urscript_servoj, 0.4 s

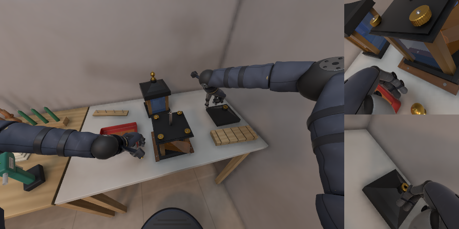R joints 108 24 -125 79 77 -79 112, 651 -225 158, -1 0 -100, 56 -83 0, 49, tips 15 15 124, 24 79 125, 6 79 125, -10 40 66, -21 39 60. L joints 97 55 -123 138 31 -62 88, 410 161 78, 0 0 -100, -97 26 0, 40, tips 15 -20 124, 24 -74 126, 6 -74 125, -10 -40 66, -22 -39 59. Torso joints 696. Base. Head 0 45. Camera 131 0 590, 71 0 -70, 0 -100 0
servoj([1.8917, 0.4146, -2.1757, 1.3852, 1.3379, -1.3872, 1.9629]) # right
rq_move(124) # right
set_thumb([0.015, 0.015, 0.124]) # right
set_index([0.024, 0.079, 0.125]) # right
set_middle([0.006, 0.079, 0.125]) # right
set_ring([-0.010, 0.040, 0.066]) # right
set_little([-0.021, 0.039, 0.060]) # right
servoj([1.6924, 0.9673, -2.1504, 2.4170, 0.5466, -1.0763, 1.5272]) # left
rq_move(150) # left
set_thumb([0.015, -0.020, 0.124]) # left
set_index([0.024, -0.074, 0.126]) # left
set_middle([0.006, -0.074, 0.125]) # left
set_ring([-0.010, -0.040, 0.066]) # left
set_little([-0.022, -0.039, 0.059]) # left
set_torso([0.696])
set_base([0.000, 0.000, 0.0000])
set_head([0.0008, 0.7820])

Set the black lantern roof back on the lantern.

servoj([1.8068, 0.6726, -2.1493, 1.3406, 1.1887, -0.9386, 1.3403]) # right
set_ring([-0.010, 0.040, 0.065]) # right
set_little([-0.021, 0.039, 0.059]) # right
servoj([1.6908, 0.9668, -2.1511, 2.4160, 0.5443, -1.0764, 1.5280]) # left
set_thumb([0.015, -0.019, 0.124]) # left
set_base([0.000, 0.000, 0.0002])
set_head([0.0016, 0.7830])
